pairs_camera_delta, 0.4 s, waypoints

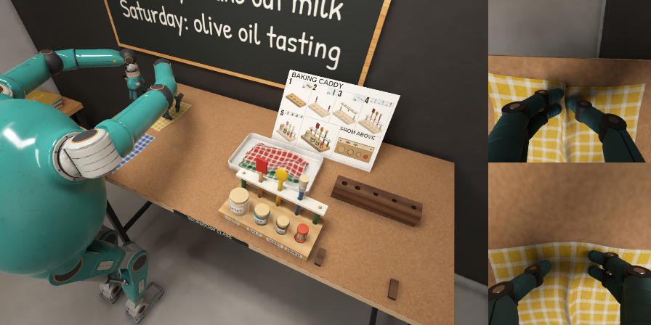R -340 -236 1370, 0 70 71, -47 63 -62, 48, tips 0 -33 145, 12 32 147, -12 32 147. L -512 -305 1439, 1 69 72, 47 -64 61, 5, tips 0 5 146, 12 -16 147, -12 -18 147. Base. Camera 828, 0 -70 -71

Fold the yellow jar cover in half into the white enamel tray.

R: position x=+0 y=+0 z=+1 grip=+1 thumb thumb_x=+0 thumb_y=-1 thumb_z=+0 index index_x=+0 index_y=+0 index_z=+0 middle middle_x=+0 middle_y=+0 middle_z=+0 | L: position x=-2 y=+5 z=+4 rotation rx=-0.2 ry=-0.2 rz=+0.2 grip=-5 thumb thumb_x=+0 thumb_y=-27 thumb_z=-19 index index_x=+0 index_y=+24 index_z=-11 middle middle_x=+0 middle_y=+25 middle_z=-11 | base forward=+0 left=+0 turn_left=+0.0
